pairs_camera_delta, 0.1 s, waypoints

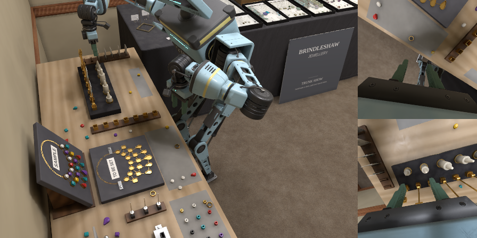R -442 -360 1623, -1 73 68, 35 64 -68, 61. L 2 -47 1296, -1 73 69, -66 -53 54, 48. Base. Camera 1033, 2 -73 -68

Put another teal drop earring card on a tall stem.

R: position x=-6 y=-11 z=+27 rotation rx=+0.9 ry=+0.8 rz=-0.8 | L: position x=+1 y=-1 z=+0 rotation rx=-0.2 ry=+0.2 rz=-0.1 | base forward=+0 left=+0 turn_left=+0.0
